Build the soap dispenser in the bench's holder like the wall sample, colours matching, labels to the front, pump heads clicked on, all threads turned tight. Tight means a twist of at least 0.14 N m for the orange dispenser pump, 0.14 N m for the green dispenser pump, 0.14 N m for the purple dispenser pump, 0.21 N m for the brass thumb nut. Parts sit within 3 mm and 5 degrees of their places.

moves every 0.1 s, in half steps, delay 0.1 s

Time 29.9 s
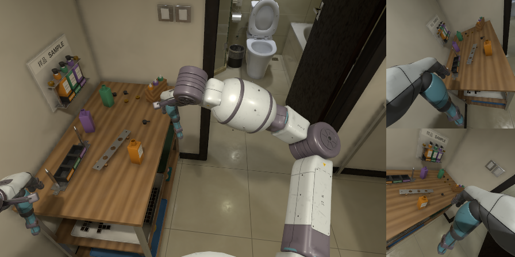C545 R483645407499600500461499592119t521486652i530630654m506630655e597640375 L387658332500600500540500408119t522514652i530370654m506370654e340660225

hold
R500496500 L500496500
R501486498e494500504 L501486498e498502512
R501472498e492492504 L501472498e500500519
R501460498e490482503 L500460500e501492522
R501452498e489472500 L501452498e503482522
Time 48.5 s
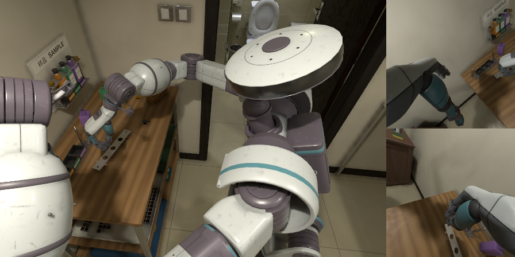C545 R416676406500600500410500456000t522552653i533566654m509565654e504649509 L408613336500600501595500470119t521514652i530370654m506370654e451633242

B425503500
B424503500
B425504500
B428504500
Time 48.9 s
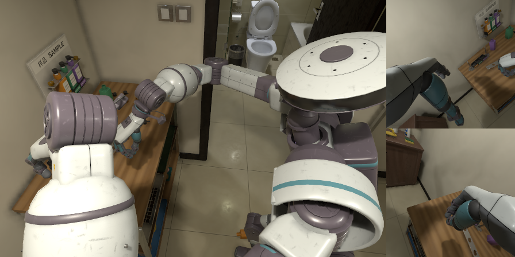C545 R444676396500600500410500456000t522552653i533566654m509565654e532649499 L437613326500600501595500470119t521514652i530370654m506370654e479633232

B432503500
B437503500
B444503500
B451502499
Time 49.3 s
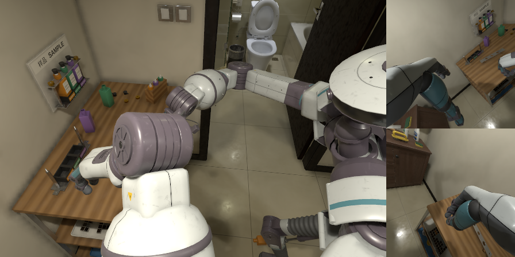C545 R470676386500600501410500456000t522552653i533566654m509565654e558649489 L463612315500600501595500470119t521514652i530370654m506370654e505633222

B459502499
B468501500
B478501500
B488500500
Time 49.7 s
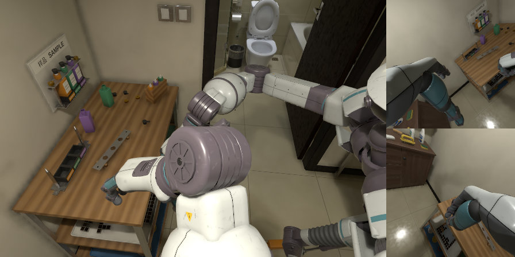C545 R487676380499600501410500456000t522552653i533566654m509565654e574649483 L479612309500600501595500469119t522514652i530370654m506370654e521633216

hold
hold
hold
hold
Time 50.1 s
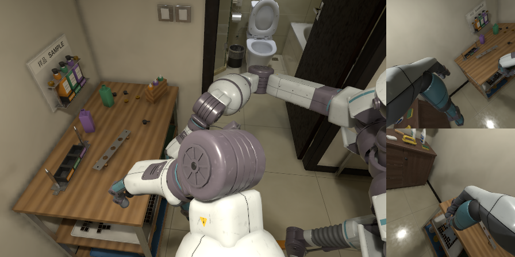C545 R489676379500600501410500456000t522552653i533566654m509565654e577649482 L482612309500600501595500469119t522514652i530370654m506370654e524633215

hold
hold
hold
hold
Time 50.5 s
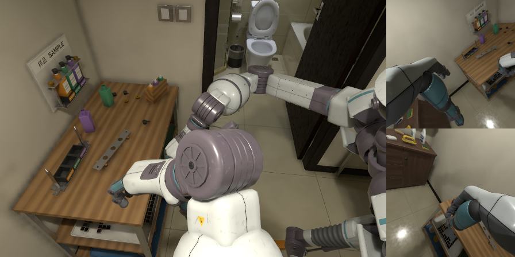C545 R489676379500600501410500456000t522552653i533566654m509565654e577649482 L482612309500600501595500469119t521514652i530370654m506370654e524633215

hold
hold
hold
R500504500 L500504500
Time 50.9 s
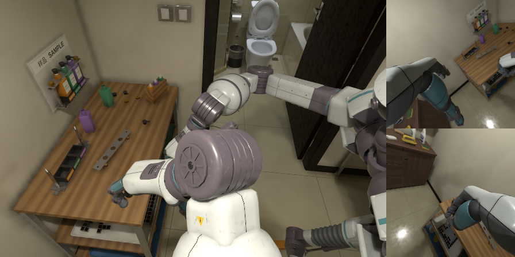C545 R489676379500600500410500456000t522552653i533566654m509565654e577649482 L481613309500600501595500469119t521514652i530370654m506370654e524633215

R500512500e498514499 L500512500e496516505
R500522500e496526501 L497522501e491530507
R500530500e495536502 L497530501e488538510
R497532501e493540502 L497532501e488540510
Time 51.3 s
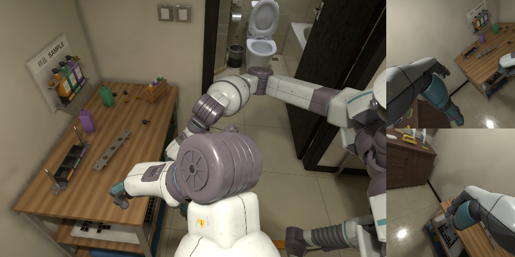C545 R489678379500600500410500456000t522552653i533566654m509565654e577652482 L482615309500600501595500469119t521514652i530370654m506370654e523636215

R500538500e493546502 L500536500e488546509
R501544498e493552502 L501544498e488554510
R500548500e493556502 L501548498e488556509
R500554500501500498500e496558501 L500554500e492558505
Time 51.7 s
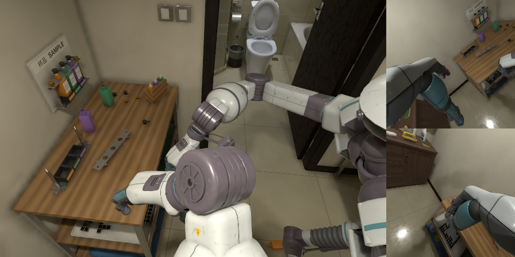C545 R489686379500600500410500456000t522552653i533566654m509565654e576661482 L481623309500600501595500469119t521514652i530370654m506370654e521645217

R500556500e497556501 L499556502499500497500e495554502
R500544500e497548501 L500546500e494546504
R500538500e497544503 L500540500e495542502
R500540500e497544503 L500538500e495544502
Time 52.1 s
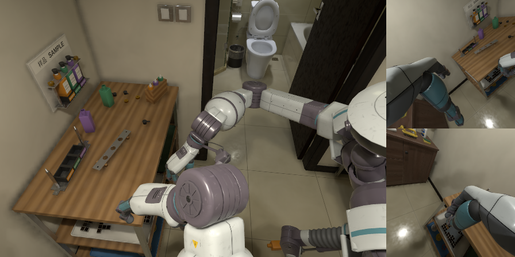C545 R489697379501600501410501456000t522552653i533566654m509565654e575672482 L481633309501600501595499469119t521514652i530370654m506370654e520656217

R500540500e497544503 L500540500e495544502
R500538500e497542503 L500538500e495542502
R500538500e497542503 L500538500e495542502
R500540500e497542503 L500538500e495542502
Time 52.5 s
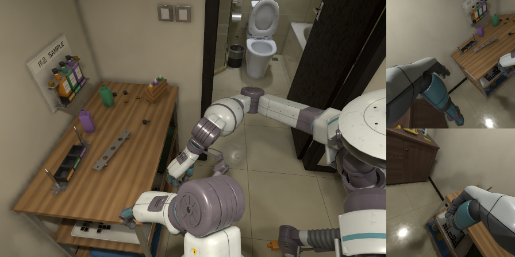C545 R489704379501600501410501456000t522552653i533566654m509565654e574681483 L481641309501600501595499469119t522514652i530370654m506370654e519665218

R500540500e497542503 L500540500e495542502
R500536500e495542502 L499538502500500500500e493540502
R500540500e495546502 L499542502e496542501
R500544500e495546502 L500544500e496544499
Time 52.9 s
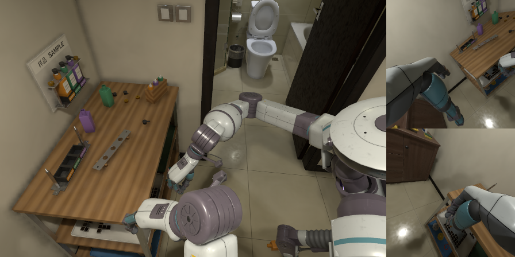C545 R489712379501600501410501456000t522552653i533566654m509565654e573689483 L481649309501600501595499469119t521514652i530370654m506370654e518673218

R498546499e497546503 L500544500e496544499
R498538499e495542502 L500538500e496538499
R500534500e495540502 L500534500e494534498
R500538500e494542504 L500538500e495536496
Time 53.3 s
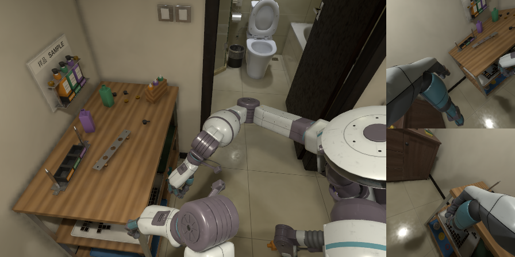C545 R489721379501600501410501456000t522552653i533566654m509565654e572698483 L481657309501600501595499469119t522514652i530370654m506370654e517681218

R500544500e494548504 L498542499e494542498
R500546500e494550504 L498546499e494542498
R500544500e494550504 L498544499e494542498
R500542500e492548504 L500544500e495540496
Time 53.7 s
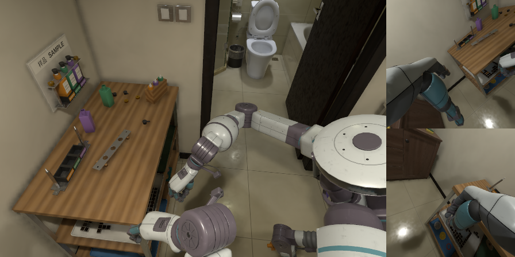C545 R489729379501600501410501456000t522552653i533566654m509565654e571707484 L481665309501600501595499469119t521514652i530370654m506370654e516689217

R500542500e492548504 L500542500e495540496
R498540499e492546505 L500540500e492538497
R497544501t500502500m499499500e492548505 L500542500e492540497
R499544502e490550505 L500544500e492540497
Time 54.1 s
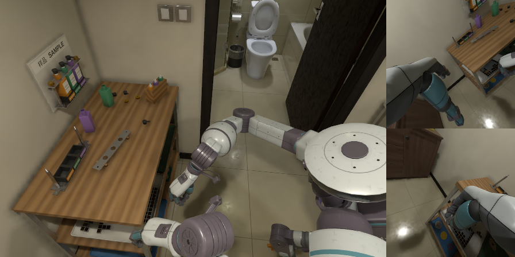C545 R489737379501600501410501456000t522552653i533566654m509565654e569717485 L481674309501600501595499469119t521514652i530370654m506370654e515697217

R500548500m500498499e490554505 L497548501e493544495
R500542500m500498499e490552505 L497544501e492542497
R500540500e490550505 L500542500e492540497
R500538500e488548504 L503538499e492536497
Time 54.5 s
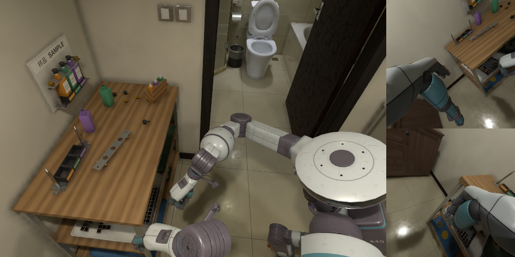C545 R489747379501600501410501456000t522552653i533566655m509564654e567727485 L481683309501600501595499469119t522514652i530370654m506370654e514705216

R500542500e488550504 L503540499e492538497
R500542500e488550504 L500542500e492540497
R500542500e488550504 L497542501e492538497
R500540500e487548506 L500540500e492538497
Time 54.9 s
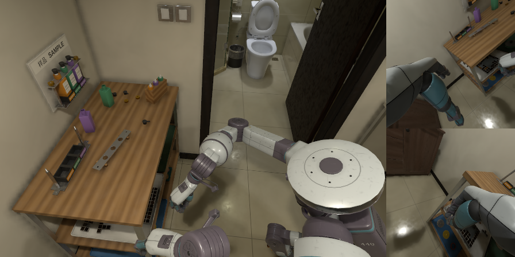C545 R489755379501600501410501456000t522552653i533566655m509564654e565737486 L481691309501600501595499469119t521514652i530370654m506370654e512713215

R498542499e487548506 L500542500e493538495
R498542499e487548506 L501542498e493540495
R501540498e488550504 L500540500e492538497
R502536501e488546504 L502536501e492536499
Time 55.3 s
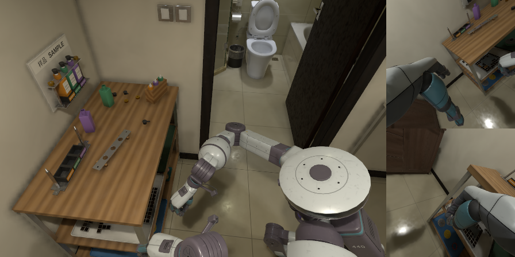C545 R489763379501600501410501456000t522552653i533566655m509564654e562746487 L481699309501600501595499469119t521514652i530370654m506370654e511721215

R500536500499500502500e490544505 L502536501e492536497
R500538500e490544505 L503540499e494538498
R500536500e488544504 L501538498e492538499
R500530500e484540503 L500530500500500500500e489536502
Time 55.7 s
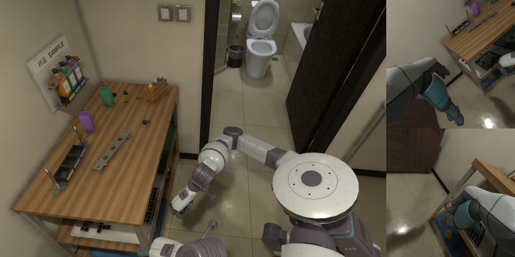C545 R489770379500600500410500456000t522552653i533566655m509564654e560756488 L481707309501600501595500469119t522514652i530370654m506370654e509728214

R500524500e487532502 L500524500e490530505
R501518498e491520501 L502516501e493520502
R502510501e497510501 L503510499e498512499
hold
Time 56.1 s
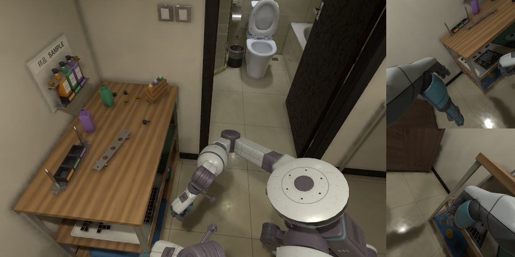C545 R489775379500600500410500456000t522552653i533566655m509564654e558762488 L481712309501600501595500469119t522514652i530370654m506370654e507734215

hold
L500502500500500500500
hold
hold
hold
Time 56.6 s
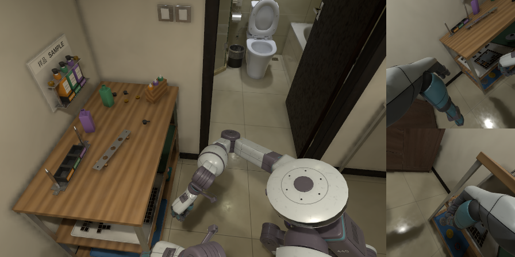C545 R489776379500600500410500456000t522552653i533566655m509564654e558763489 L482712309500600501595500469119t522514652i530370654m506370654e508734215

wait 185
R502502501499500497500
R513518505493506489500t500498500i500504500m500503500
R529538513487512476500t500482502i501511501m501518502
R556564522477520458500t500466501i501527501m501533502 L499500502
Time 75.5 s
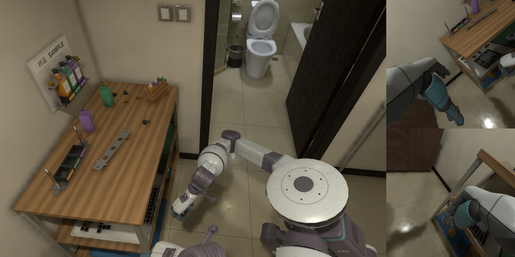C545 R491778379505600497409503458000t522551653i533568654m509566654e559763489 L482713309500600501595500469119t521514652i530370654m506370654e508734215

R576580530467528439500t500469500i500527500m500533499
R594586534461538426500t500476498i499520499m499520498
R603580533460542417500i499514499m499509499
R607566533461546414500t500494499i500508500
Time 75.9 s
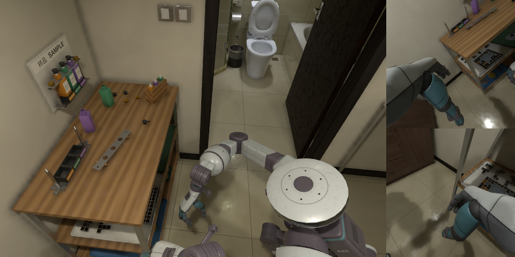C545 R508793384541586471410534473062t522516653i534597655m509601654e573773494 L482713309500600501595500469119t521514652i530370654m506370654e508734215

R604552531462548410500t500498500
R596534535465552409500e617512534
R587522536467552409500e616498533
R573510539469552408500e614488533
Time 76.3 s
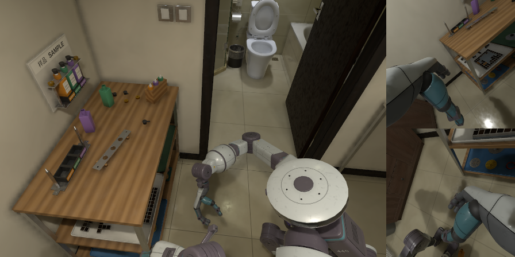C545 R529801389565540435438577485070t521512653i534603655m509603655e596780501 L481713309500600501595500469119t521514652i530370654m506370654e508734215

R562504540472554407500e609482529
R548498545474554408500e606472526
R537494550476554408500e602462524
R521490552476552408500e592456521
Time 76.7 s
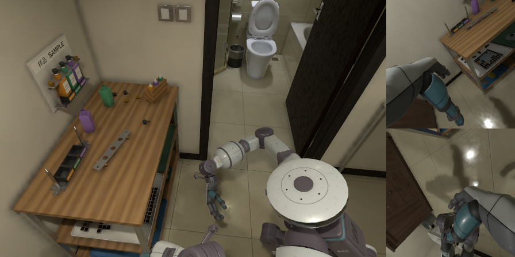C545 R541798397538483409496598480070t522512653i534603655m509603655e623774508 L482712309500600501595500469119t521514652i530370654m506370654e508734215

R506488549473554409500e581454517
R480480531468554412500
R456474510462556416500
R435476498460558417500
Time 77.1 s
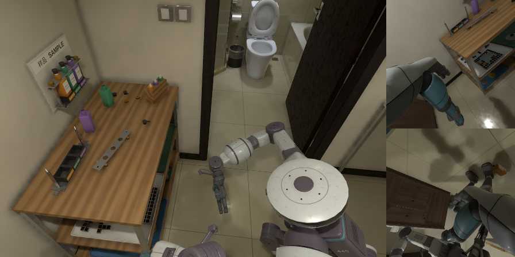C545 R537794404490458410536583458070t522512653i534603655m509603655e635767511 L482712309500600501595500469119t521514652i530370654m506370654e508734215

R425484494458558417500
R424500498458554417500e517508495
R425518502459552415500
R434540506460548411500
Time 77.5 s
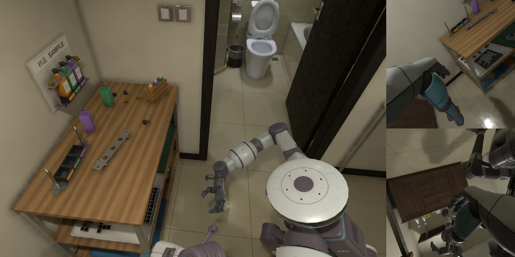C545 R520792405434458437549539422070t522512653i534603655m509603655e640768510 L482712309500600501595500469119t521514652i530370654m506370654e508734215

R447558506461546409500
R466578507461542407500
R482592504465540404500
R502606501467536403500
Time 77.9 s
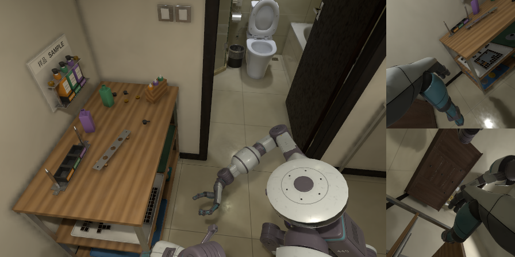C545 R509807408405499469531488406070t522512653i534603655m509603655e643772508 L482713309500600501595500469119t521514652i530370654m506370654e507734215

R521612495469534404500
R542614490471530409500
R556610486474528412500
R571602485479524416500
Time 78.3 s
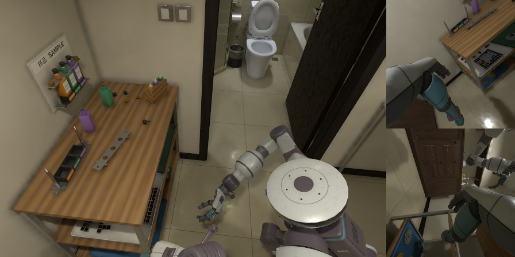C545 R515831408417554485491460409070t522512653i534603655m509603655e644773507 L482713309500600501595500469119t521514652i530370654m506370654e507734215

R582594485484522420500
R593582485487518423500e488478510
R602576484489514426500
R610564485492512429500
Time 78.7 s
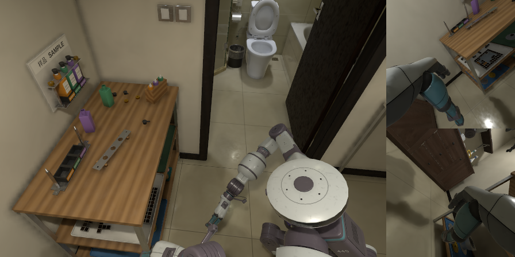C545 R536854405460591486453467418070t522512653i534603655m509603655e642769509 L482713309500600501595500469119t522514652i530370654m506370654e507734215

R617554483493508431500
R622542480494506434500
R621538482495502437500
R621542484498494442500
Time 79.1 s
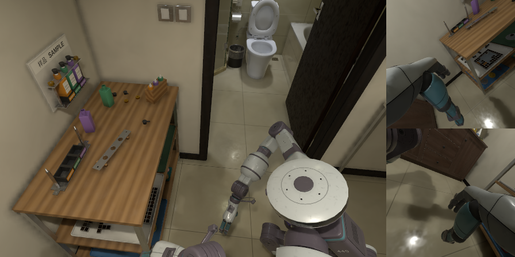C545 R559863402498599483439486422070t522512653i534603655m509603655e642767510 L482713309500600501595500469119t521514652i530370654m506370654e507734215

R619552488499484449500
R618564492499476455500
R615570495500468460500
R615572495498462465500e471542487
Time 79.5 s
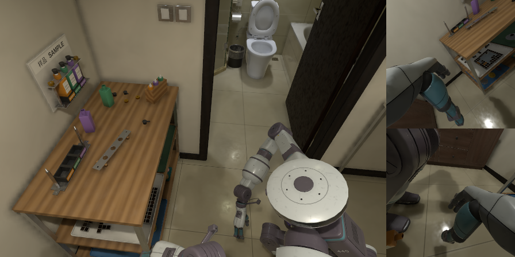C545 R585874400533593485446505416070t522512653i534603655m509603655e641769510 L482712309500600501595500469119t521514652i530370654m506370654e507734215

R613574494494456470500
R614574490486452474500
R614570486481450476500
R600558481477456481500
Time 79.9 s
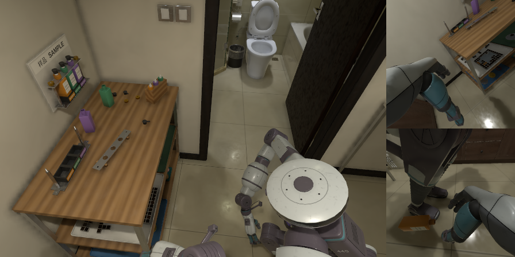C545 R609887399555583493475508403070t522512653i534603655m509603655e636778506 L482713309500600501595500469119t521514652i530370654m506370654e507734215

R580544480477466487500
R554530479480476491500e484538479
R533518484487486495500e486526484
R514510490e490514492
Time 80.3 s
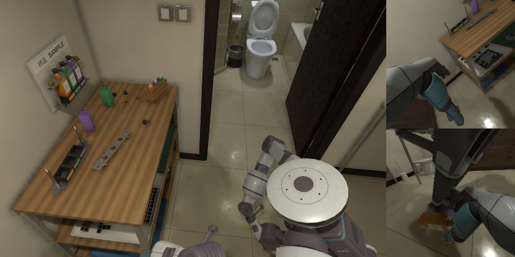C545 R624895395564577494497495400070t522512653i534603655m509603655e633788501 L482712309500600501595500469119t522514652i530370654m506370654e507734215

R505504498498498499500
R498502499
hold
hold
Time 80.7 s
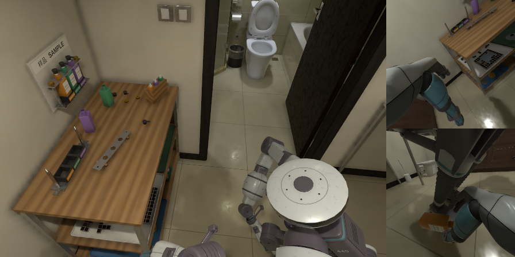C545 R626896394564576494499493400070t522512653i534603655m509603655e632790500 L482713309500600501595500469119t522514652i530370654m506370654e507734215

hold
R502516494500502494500
R506530489499504485500
R512540485499504480500
R516540486500504483500
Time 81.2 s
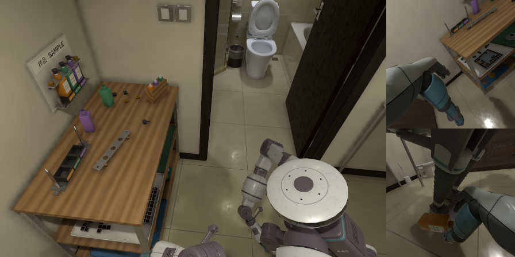C545 R627899393569572492496493400070t522512653i534603655m509603655e631793498 L482713309500600501595500469119t522514652i530370654m506370654e507734215

R521538489498504487500
R524534492500504489500
R531530496501502492500
R535526498
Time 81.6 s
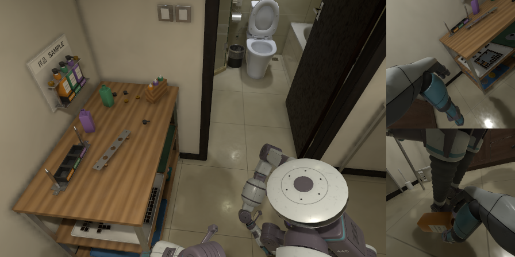C545 R631907390575565490493493400070t522512653i534603655m509603655e630800493 L482712309500600501595500469119t522514652i530370654m506370654e507734215

R535520498
R530514498e507500498
R517508500
hold
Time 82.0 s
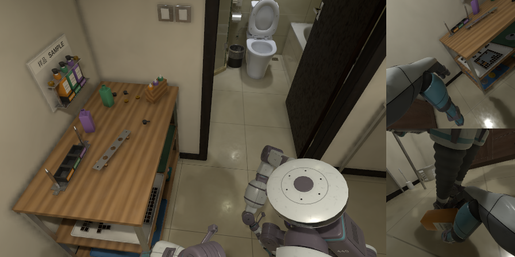C545 R638910390576564490493493400070t522512653i534603655m509603655e632802492 L482712309500600501595500469119t522514652i530370654m506370654e507734215

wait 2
Rt500505500i500497500m500496500
Rt500506500i500495500m500495500
Rm500495500
Rt500504500i500495500m500494500
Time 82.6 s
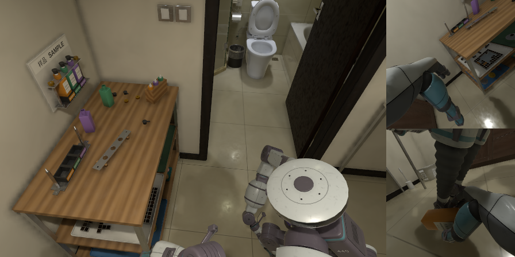C545 R638910390576564491493493400064t522516653i534601655m509600655e632802492 L482713309500600501595500469119t521514652i530370654m506370654e508734215

Rt500504500i500495500m500494500
Ri500495500m500494500
Rt500504500i500494500m500494500
Rt500504500i500494500m500494500
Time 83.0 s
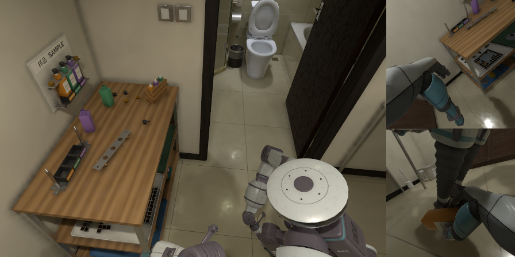C545 R638910390576564491493493400053t522520653i534595655m509593655e632802492 L482713309500600501595500469119t521514652i530370654m506370654e508734215

Rt500504500i500494500m500494500
Rt500499500i500494500m500500499
Rt500506499i500497499m500497498
Rt500514498i499495499m500494498
